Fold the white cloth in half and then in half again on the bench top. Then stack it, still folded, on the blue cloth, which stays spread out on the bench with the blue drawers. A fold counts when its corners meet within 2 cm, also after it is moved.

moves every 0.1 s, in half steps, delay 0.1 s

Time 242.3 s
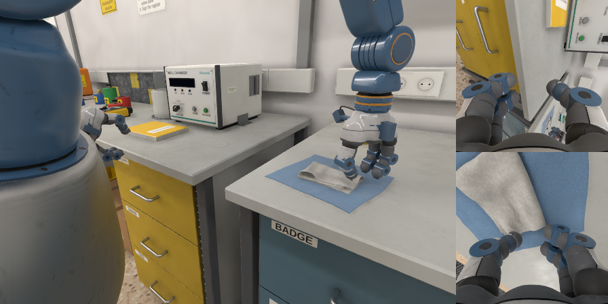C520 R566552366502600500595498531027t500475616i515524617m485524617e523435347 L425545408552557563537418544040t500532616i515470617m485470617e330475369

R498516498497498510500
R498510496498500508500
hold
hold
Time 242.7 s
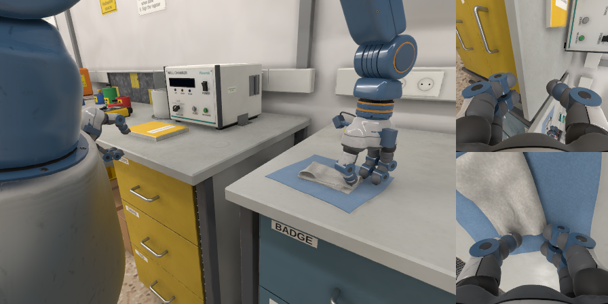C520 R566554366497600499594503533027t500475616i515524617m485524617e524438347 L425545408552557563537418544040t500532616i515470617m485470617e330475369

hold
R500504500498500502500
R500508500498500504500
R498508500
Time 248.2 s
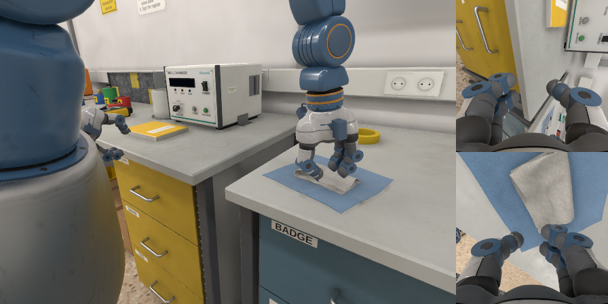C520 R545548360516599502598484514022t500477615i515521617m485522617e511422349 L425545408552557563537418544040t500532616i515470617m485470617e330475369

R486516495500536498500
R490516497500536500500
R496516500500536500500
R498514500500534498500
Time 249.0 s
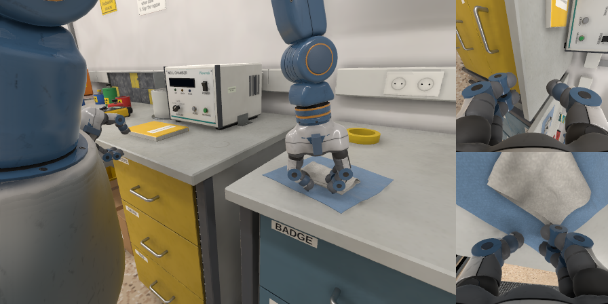C520 R543554359517599496595483475021t500477616i515521617m485521617e508427357 L425545408552557563537418544040t500532616i515470617m485470617e330475369

hold
R500502500502500504500
R502506500504502506500
R504508500504502508500
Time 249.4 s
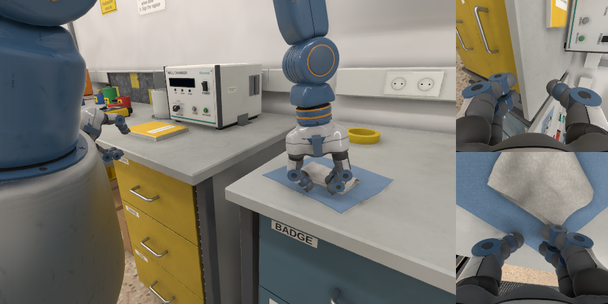C520 R543554359514599497596486474021t500477616i515521617m485521617e510427356 L425545408552557563537418544040t500532616i515470617m485470617e330475369

R502506500502500508500
R500504500502498508500
R500504500502500508500
hold
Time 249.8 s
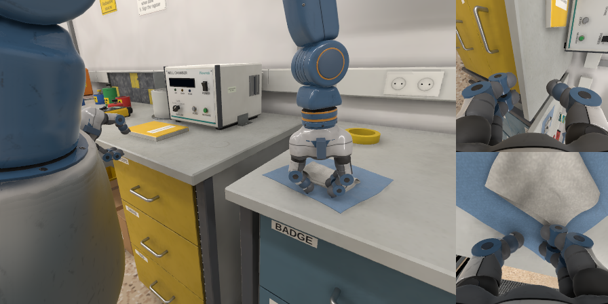C520 R543555359508600498596492474021t500477616i515521617m485521617e513429354 L425545408552557563537418544040t500532616i515470617m485470617e330475369

hold
hold
R502500498t500496501i500504501m500503500
R506502496t500494501i500505501m500504500
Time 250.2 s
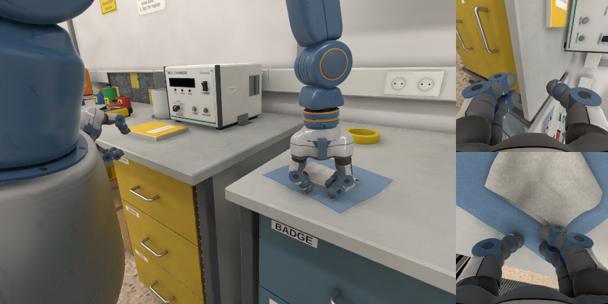C520 R543555359507600498596493474021t500477616i515521617m485521617e513429354 L425545408552557563537418544040t500532616i515470617m485470617e330475369

R508502496t500493500
R506502496t500494500i500503500
R504502498
hold
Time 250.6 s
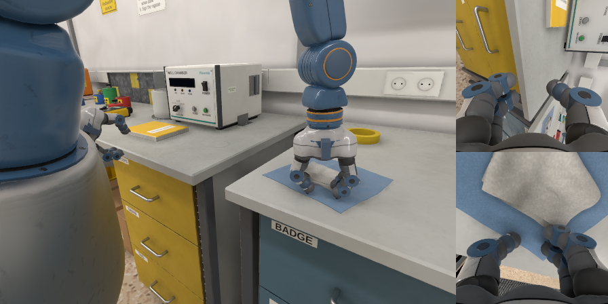C520 R544555359507600498596493474030t500472615i515525617m485525617e514429353 L425545408552557563537418544040t500532616i515470617m485470617e330475369

hold
Rt500498501
R500502500500498498500t500497501i500502500m500502500
R498500500498498492500
R498498500497500484500
R496496502493500476500
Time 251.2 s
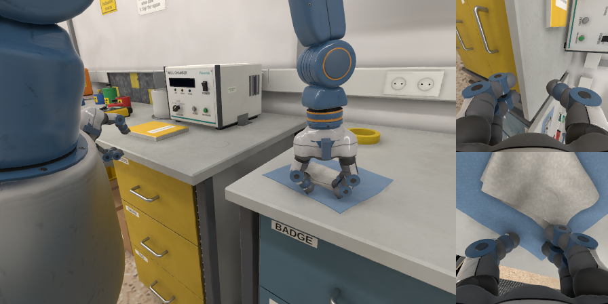C520 R545555359511599497596489474033t500471616i515527617m485526617e511428355 L425545408552557563537418544040t500532616i515470617m485470617e330475369

R496496502492500469500t500498501
R496492502492500471500
R498488500493500480500
R502482498498500492500t500500501
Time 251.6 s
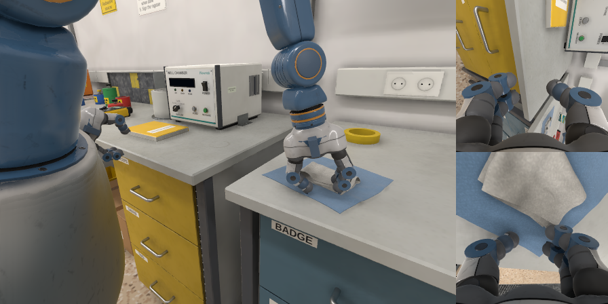C520 R544553359530595492592469476035t500470616i515527617m485527617e501429364 L425545408552557563537418544040t500532616i515470617m485470617e330475369

R502478500502498504500t500502500
R508476502503488514500
R516478505503476518500t500502499
R524480507503470520500
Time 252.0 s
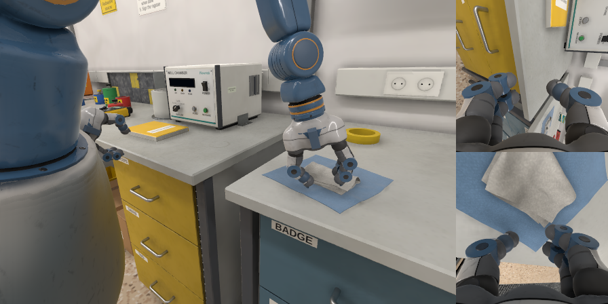C520 R545549359525597495595474481034t500471617i515527617m485527617e504424357 L425545408552557563537418544040t500532616i515470617m485470617e330475369

R525482509503470520500
R522486507501468514500
R516492507500470508500
R508496504500482502500
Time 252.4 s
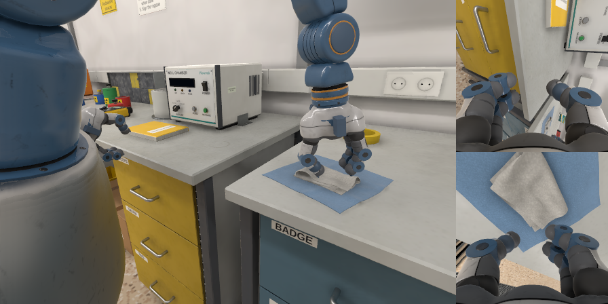C520 R550546361514599500599486504033t500472616i515527617m485527617e510422350 L425545408552557563537418544040t500532616i515470617m485470617e330475369

hold
hold
R500500500502484500500t500502500i500497500m500497500
R498500502502468500500t500505500i500495500m500495500
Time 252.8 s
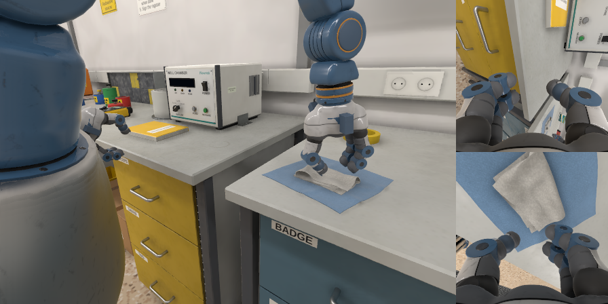C520 R550545362513599502599487511033t500472616i515527617m485527617e511422348 L425545408552557563537418544040t500532616i515470617m485470617e330475369

R498500502502464498500m500495500
R498500504504464498500t500505500i500495500m500495500
R496500502504462500500t500505500i500495500m500494500
R496500502502462500500t500503500i500497500m500497500
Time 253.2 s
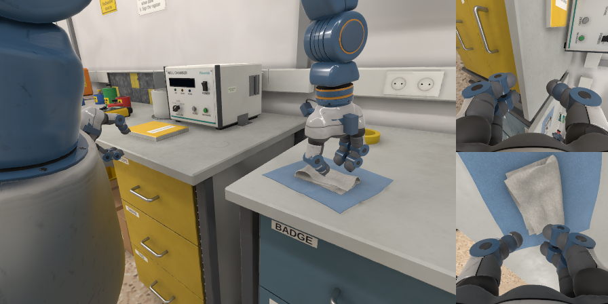C520 R550545362513599507592485537023t500476616i515523617m485522618e515421342 L425545408552557563537418544040t500532616i515470617m485470617e330475369

R498500504502464498500t500502499i500498499m500497499
R498500504504464498500t500502500i500498500m500498500
R496502502504462498500t500502499i500498499m500498499
R496502502502462498500t500504498i500496498m500496498
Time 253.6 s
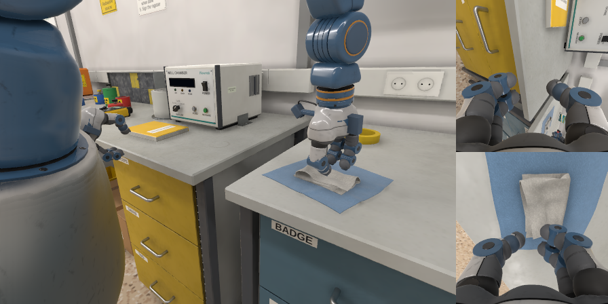C520 R549546363511599513578483561018t500479615i515520617m485519617e518421337 L425545408552557563537418544040t500532616i515470617m485470617e330475369

R496502504502464500500t500501500i500498500m500499500
R498502506504464500500t500501500i500499500m500498500
R498504504504462498500t500503499i500498499m500497499
R498506502502462498500t500506498i500495498m500495498
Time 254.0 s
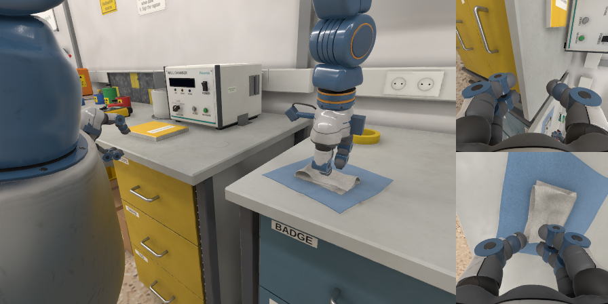C520 R548546364507598518557481580014t500481615i515518617m485517617e522423331 L425545408552557563537418544040t500532616i515470617m485470617e330475369

R496506502502464500500t500499501i500500501m500501501
R496506502502464500500
R498506502504464498500
R500506500504462498500
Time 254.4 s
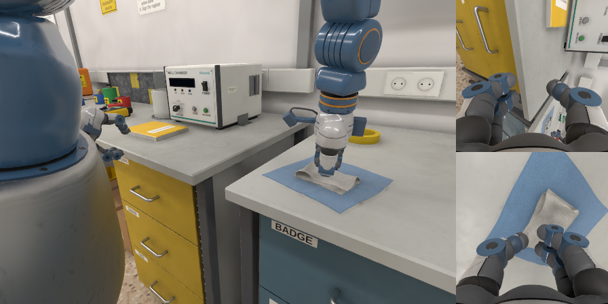C520 R548548365503598521533480592012t500482615i515517617m485516617e526425327 L425545408552557563537418544040t500532616i515470617m485470617e330475369

R500506500502462498500m500501500
R500506500502464500500
R500506500504464500500
R500504500504464498500
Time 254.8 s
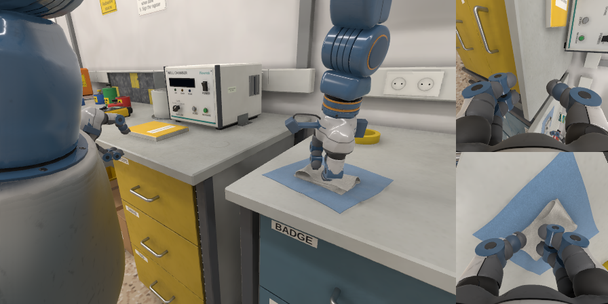C520 R548549365497597523505477597014t500481616i515517617m485517617e529428322 L425545408552557563537418544040t500532616i515470617m485470617e330475369

R500504498502464498500
R500504498502462498500
R500504500502462498500
R500504500502464500500
